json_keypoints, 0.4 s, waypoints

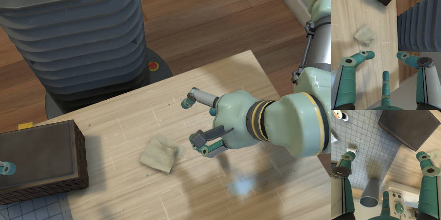R 593 -145 229, 0 0 -100, 0 100 0, 142, tips 0 -82 147, 71 41 147, -71 41 147. L 467 207 128, -49 -42 -76, -58 -50 65, 59, tips 0 37 147, 33 -19 147, -33 -19 147. Camera 705 99 691, -43 8 -90, 22 97 -2
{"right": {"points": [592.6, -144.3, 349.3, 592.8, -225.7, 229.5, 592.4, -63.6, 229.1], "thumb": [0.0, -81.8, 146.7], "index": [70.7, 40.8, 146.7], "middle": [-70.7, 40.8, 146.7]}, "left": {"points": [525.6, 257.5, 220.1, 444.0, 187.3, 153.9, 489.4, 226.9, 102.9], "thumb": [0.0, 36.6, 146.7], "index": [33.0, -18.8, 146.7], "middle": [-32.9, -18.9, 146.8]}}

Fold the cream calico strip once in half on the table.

{"right": {"points": [592.8, -144.8, 349.0, 593.2, -226.0, 229.1, 592.7, -63.9, 228.9]}, "left": {"points": [545.2, 187.0, 176.9, 460.3, 141.8, 101.1, 492.2, 161.3, 69.5], "thumb": [0.0, 22.8, 144.7], "index": [18.6, -10.3, 143.8], "middle": [-18.5, -10.4, 143.9]}}
